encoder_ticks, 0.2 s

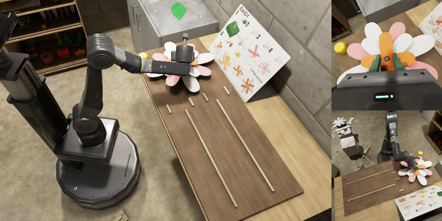R joints -20 28 81 -136 -67 -93, 494 361 920, -8 65 -75, 99 12 0, 34. Torso joints 225. Base. Camera 541 -619 1873, -7 56 -83, 99 14 1
1820,2366,2967,500,1280,992,34,225,0,0,2048

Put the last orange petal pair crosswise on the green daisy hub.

1820,2369,2973,502,1286,985,0,225,0,0,2048
